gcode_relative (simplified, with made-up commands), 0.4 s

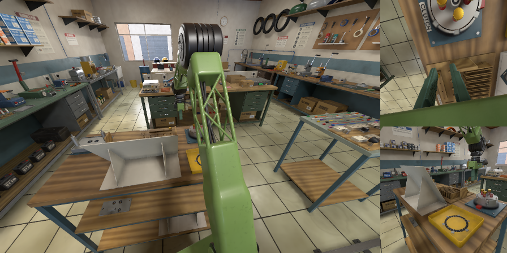R 862 -95 145, 0 -1 -100, -99 17 0, 28. Base. Head -22 32. Camera 23 161 623, 78 -31 -54, -37 -93 0

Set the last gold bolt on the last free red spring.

G91 G1 X31.7 Y37.1 Z-10.1 A0.2 B-0.2 C33.6 S27.7
